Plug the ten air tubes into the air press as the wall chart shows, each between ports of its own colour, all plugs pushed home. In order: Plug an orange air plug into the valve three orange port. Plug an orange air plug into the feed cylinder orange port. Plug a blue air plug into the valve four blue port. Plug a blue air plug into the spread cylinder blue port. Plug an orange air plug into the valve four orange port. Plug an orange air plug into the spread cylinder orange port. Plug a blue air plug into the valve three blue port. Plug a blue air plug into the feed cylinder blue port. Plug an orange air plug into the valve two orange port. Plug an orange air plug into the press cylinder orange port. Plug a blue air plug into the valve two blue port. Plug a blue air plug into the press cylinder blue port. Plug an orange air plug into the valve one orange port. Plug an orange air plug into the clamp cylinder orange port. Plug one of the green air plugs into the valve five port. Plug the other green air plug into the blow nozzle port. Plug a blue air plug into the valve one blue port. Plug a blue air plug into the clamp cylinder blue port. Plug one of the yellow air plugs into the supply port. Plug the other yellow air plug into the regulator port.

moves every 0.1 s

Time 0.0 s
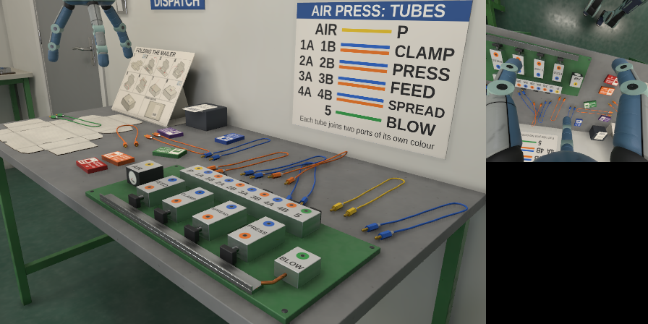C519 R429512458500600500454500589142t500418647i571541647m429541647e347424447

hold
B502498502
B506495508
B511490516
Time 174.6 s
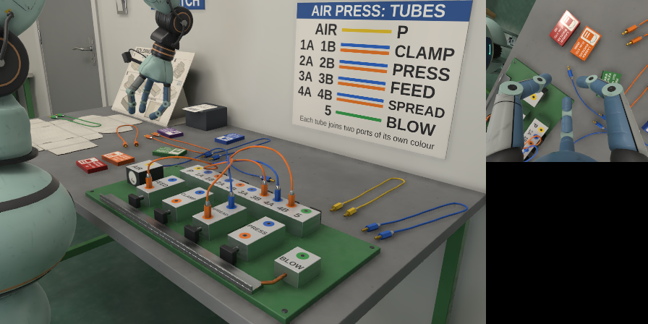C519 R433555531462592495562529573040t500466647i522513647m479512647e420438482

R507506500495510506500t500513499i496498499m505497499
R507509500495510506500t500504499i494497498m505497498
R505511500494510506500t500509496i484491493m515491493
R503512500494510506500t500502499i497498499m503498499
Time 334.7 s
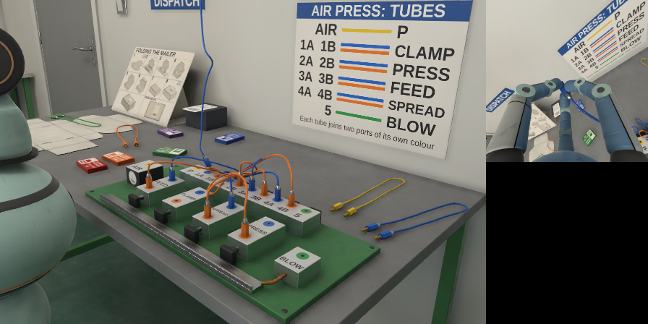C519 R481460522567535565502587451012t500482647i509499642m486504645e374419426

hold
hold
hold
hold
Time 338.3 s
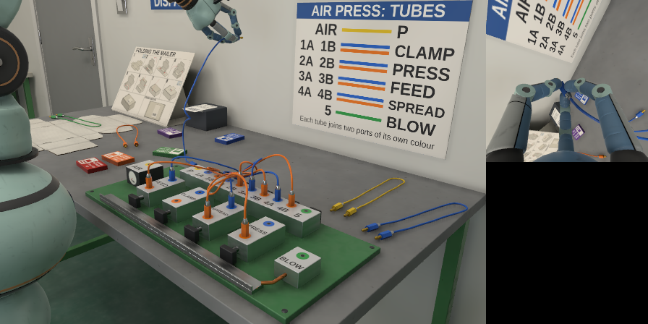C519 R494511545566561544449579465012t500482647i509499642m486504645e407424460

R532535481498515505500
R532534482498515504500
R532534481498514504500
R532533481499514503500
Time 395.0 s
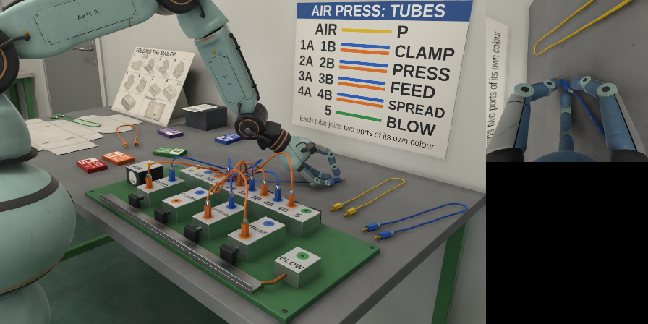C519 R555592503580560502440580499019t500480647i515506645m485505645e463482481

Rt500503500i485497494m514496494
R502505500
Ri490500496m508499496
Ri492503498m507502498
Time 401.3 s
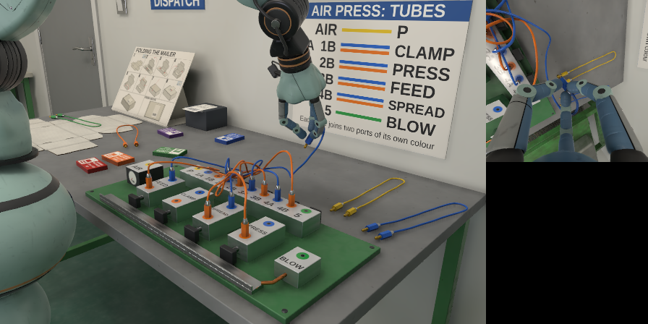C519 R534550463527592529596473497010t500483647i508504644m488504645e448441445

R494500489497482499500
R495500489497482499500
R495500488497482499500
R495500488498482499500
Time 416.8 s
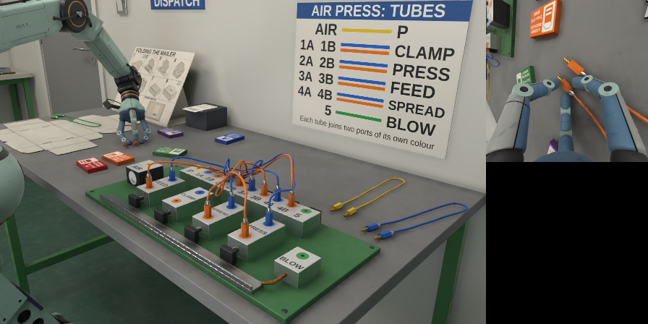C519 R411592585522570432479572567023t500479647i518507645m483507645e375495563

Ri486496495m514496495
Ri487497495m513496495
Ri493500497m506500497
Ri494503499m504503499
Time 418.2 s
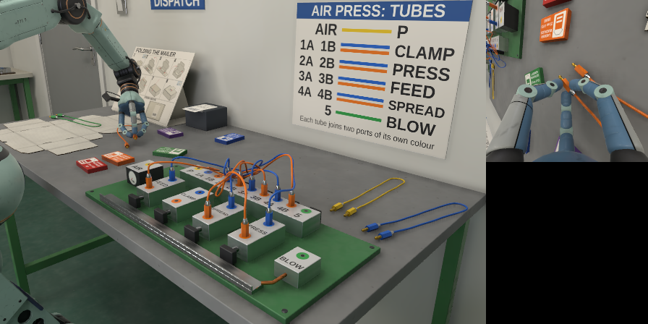C519 R411585584522570432479572566012t500484647i512505646m489505646e374489562

Ri490497496m510497496
Ri489497496m511497496
Ri489497495
Ri490497496m510496495
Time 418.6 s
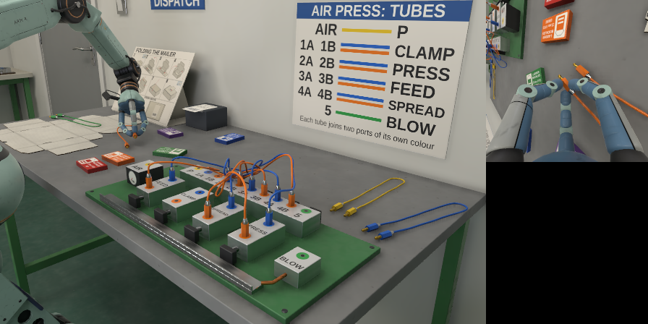C519 R411585584522569431479572566011t500484647i512504646m489504647e374488562

Ri484494491m515494491
hold
Ri486496492m514496492
Ri490497494
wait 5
R500499500t500495500i513510504m487511504
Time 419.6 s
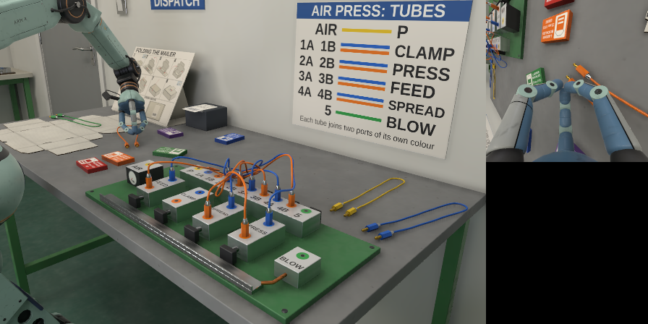C519 R411585584522569431479572566002t500484647i506500643m495499643e374489562

R500498500m486511504
hold
R500499501i507505501
Ri502502500m498502500
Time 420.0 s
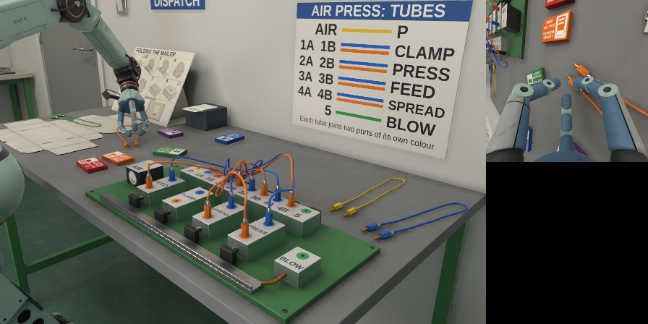C519 R411584584522569431479572566025t500479647i518510647m482509647e374488562

R499499501
R499498502
R499496504
R499496504
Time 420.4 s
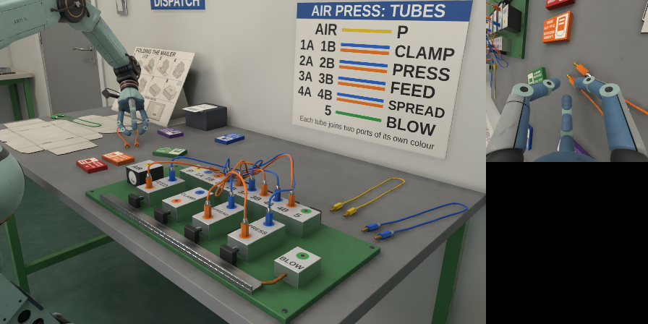C519 R411583585522569431479572566026t500479647i518510646m481510646e374488562

R499496503
R499498502
hold
hold
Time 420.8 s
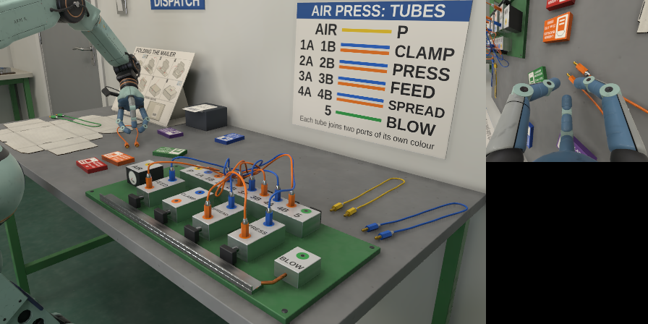C519 R410582586522569431479572566026t500479647i518510646m481510646e374488562

hold
R501509498499500500500t500501500i499499500m501500500
R502517496
R503518496499500500500
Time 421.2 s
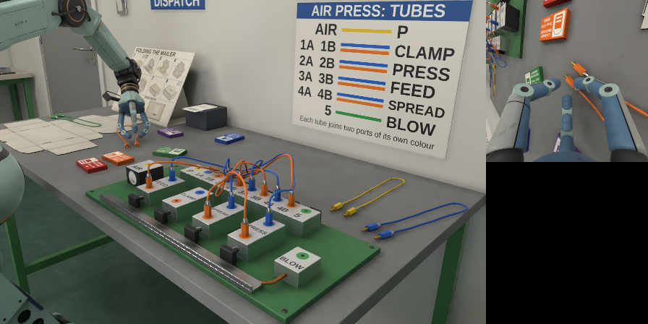C519 R411587585522569430479573565025t500480647i518510646m482510646e374491563

R502515497i499500500
R501513498
R501511498
R501508498
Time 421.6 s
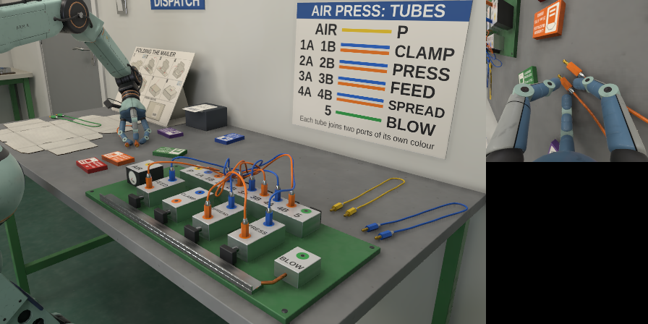C519 R411592584522568430479573565023t500480647i517509646m483509646e375495563

R500507498
Rm500502501
hold
Ri501505502m500505502
Ri501506502m500506502
Rt500501500i492498501m509499501
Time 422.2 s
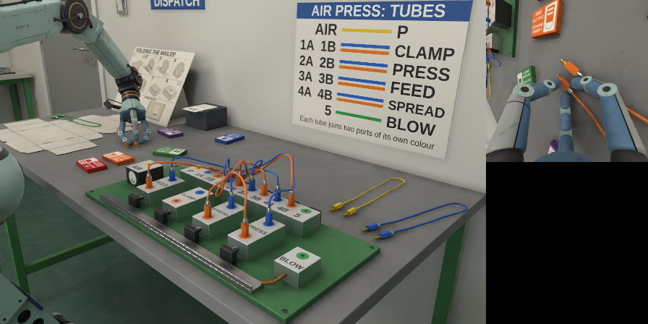C519 R411592584522569431479573566021t500480647i517506646m483506646e375496564

R501505497i485496494m515497494
hold
Ri491500495m508501496
Ri493503497m506504498
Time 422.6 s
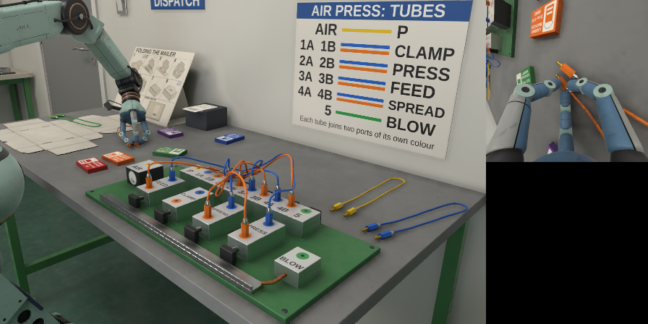C519 R411593584522569430479573565011t500481647i511502644m489503644e375496563

Ri493503498m505504499
Ri494503498
Rm504503499
Ri494502498m504503500
Rm503503500
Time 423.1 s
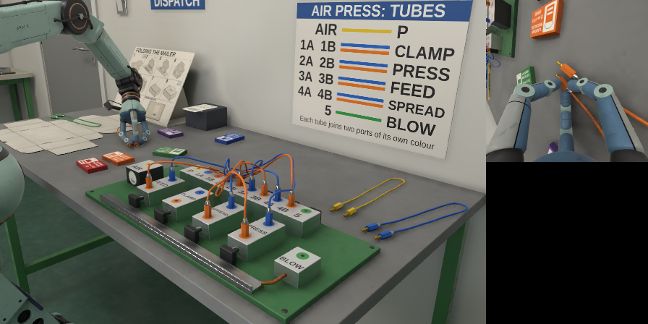C519 R411593584522569430479573565012t500481647i511503644m489503644e375496563

hold
hold
R500495500
R500488500
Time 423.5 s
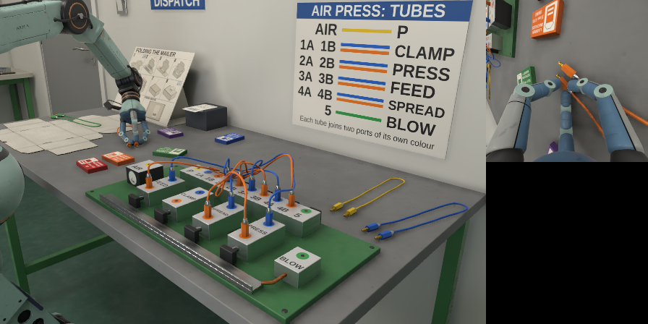C519 R411592584522568430479573565012t500481647i510504644m489505645e375495563

R500482499i494500497m505500498
R500479500i492498496m508498496
R500486500i491497495m510497495
R500495500i490497495m511497495
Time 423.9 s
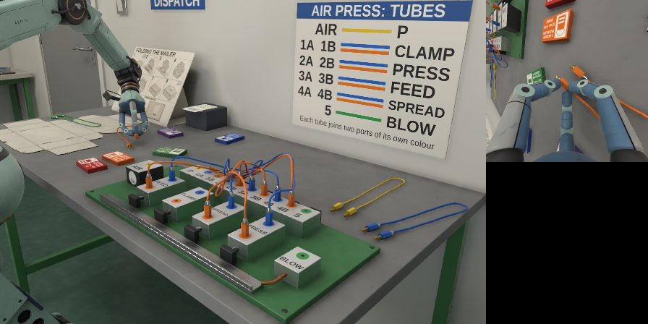C519 R411585584522569431479573565011t500481647i509505643m490506644e375489562

Rm512498495
hold
R500501500
R500507500
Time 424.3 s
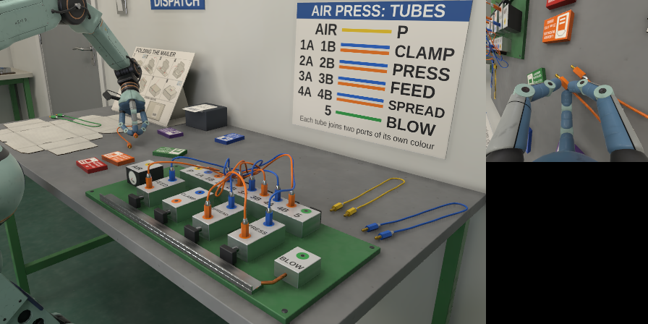C519 R412585584522568430479573565010t500481647i509505644m491504644e375489562

R500512500
R500513500
R500510500
R500506500
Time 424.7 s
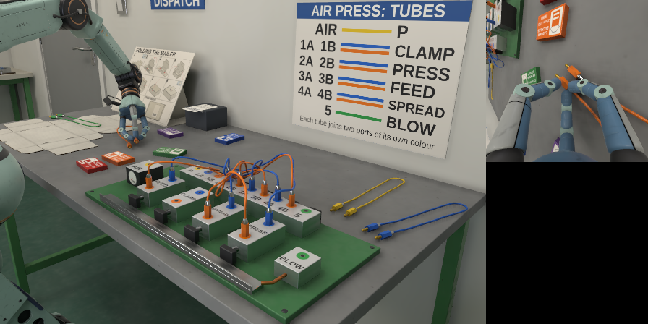C519 R412590584522568430479573565010t500481647i510504644m491504644e375493563

hold
hold
R500497499i492498496m508499497
R500495500i497499499m503500499
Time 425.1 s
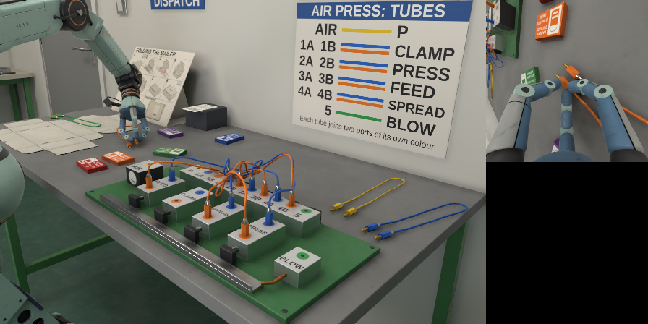C519 R412590584522568430479573565010t500481647i510504644m491504644e375493563

R500496501t500499500i501501500m499501500
R499498501t500496500i503502500m497502500
R499497503t500497500i503502500m496502500
R499495505i505503501m494503501
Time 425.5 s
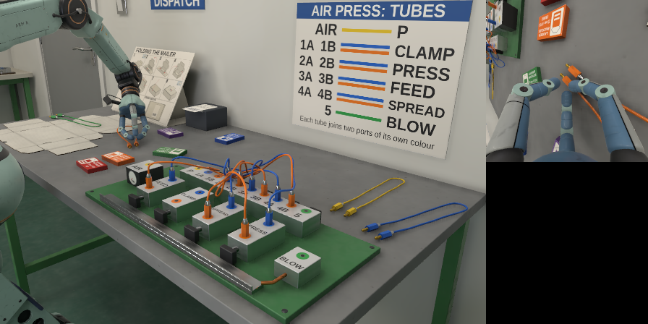C519 R411588584522568430479573565015t500478647i512506644m489506644e375493563

R498492508i505503502m494504502
R497489510i505503502m495504502
R496487511t500501500i504503502
R496488511m497502501
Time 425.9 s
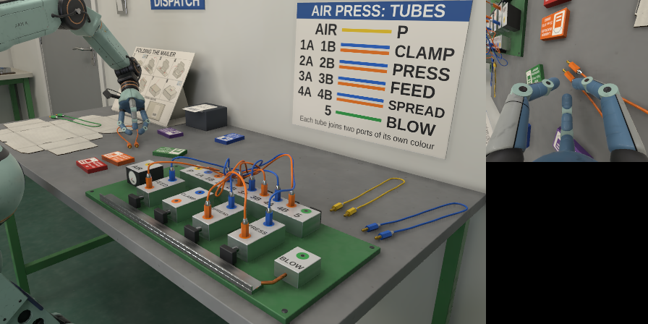C519 R410583588522568430479573565024t500478647i517509646m484510646e373493563

R498492507
R499498502
R500500500
hold
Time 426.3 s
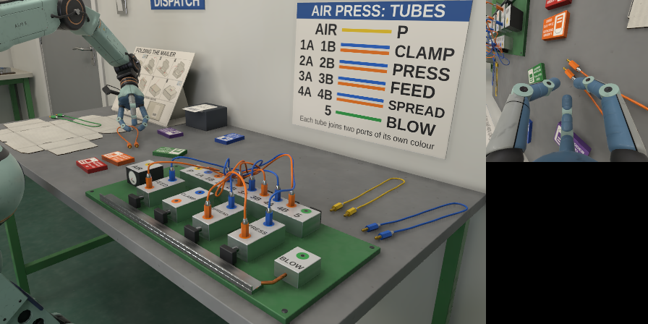C519 R409581590522568430479573565026t500479647i518510647m482511647e373493564

R501501499t500502499i499500499m501499499
R503506493t500501500i499500500m501499500
R505512487
R506514486500501500500
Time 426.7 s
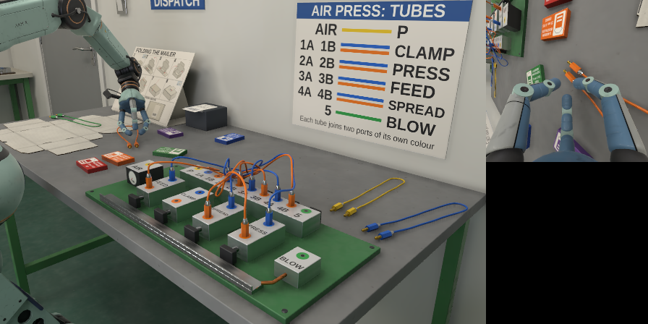C519 R411585587522568430479573565024t500480647i517510646m483510647e374492563

R504514489
R503514492
R502512495
R502510496
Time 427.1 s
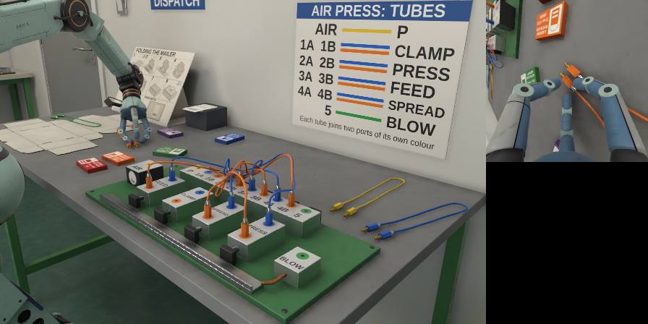C519 R412591583521568430480573565024t500480647i517510646m483510647e375494563

R501508497
R500508498
R500508499
Ri501503501m500504501
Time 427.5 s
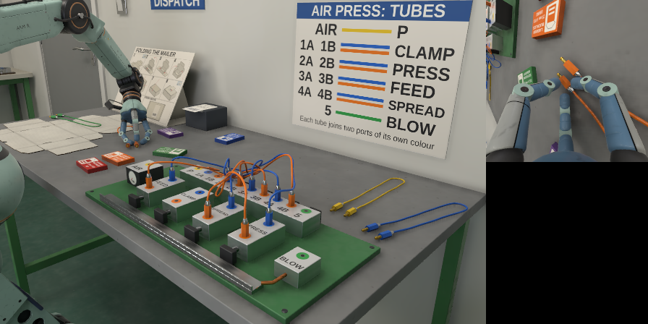C519 R412592583521569430480573566021t500480647i517505645m483505645e376496563

Ri501505502
R501505497i501506502m499506502
Ri502507502m499507502
Rt500501500i491499501m509500501
Ri486497495m515497495
hold
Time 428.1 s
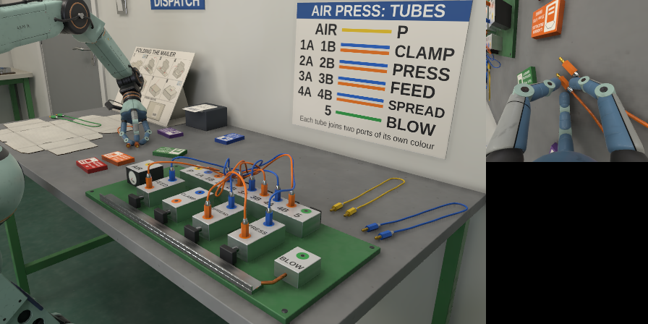C519 R412593583521569430480573566014t500480647i512503645m488503645e376496563

Ri492500496m507501497
Ri493502498m505503499
Rm504504500
hold
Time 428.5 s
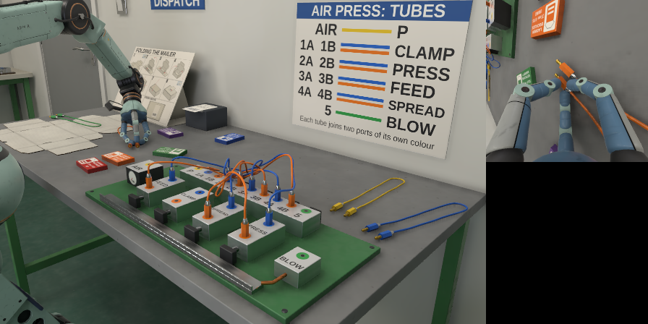C519 R412593583521568430480573565011t500481647i511502644m490502644e376496563

Rm503504500
Ri494502499
Rm502504500
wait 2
R501496499
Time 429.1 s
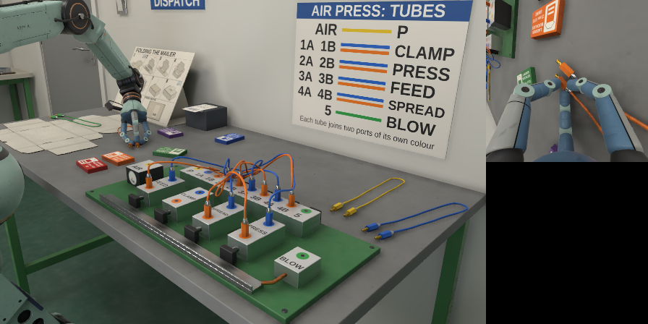C519 R412593583521568430480573565012t500481647i511502645m489502644e376496563

R501489499
R500482500i494500498m505501499
R500478500i492497497m508498497
R500485500i491497496m511497496
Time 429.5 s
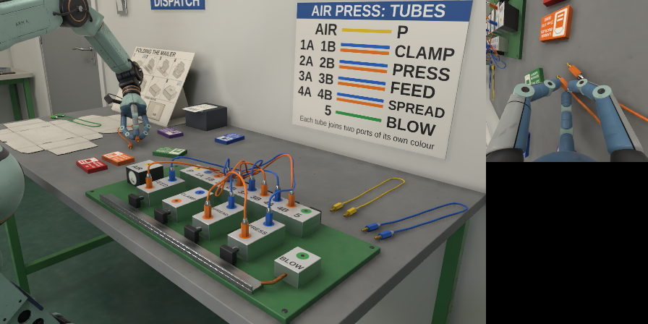C519 R413586583521569430480573565013t500481647i510504645m488506646e376490562

Ri490497496m512496495
Ri489498495
Rm512497494
R500498500
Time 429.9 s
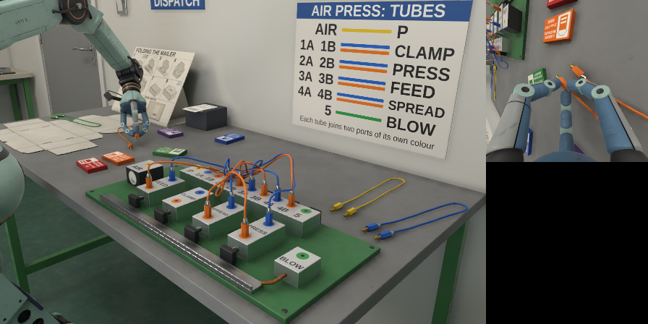C519 R413585583521568430480573565011t500481647i509503645m489504646e375489562

R500488500501501498500
R500476500501503496500
R499465500503506493500
R500460500504509489500
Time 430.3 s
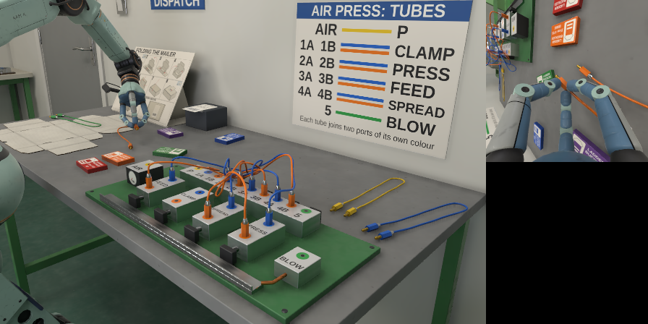C519 R413575583522569431487572568011t500481647i509503645m489504645e374482560

R500458498505511487500
R501461495505511487500
R504464488505511487500
R506468482505511487500
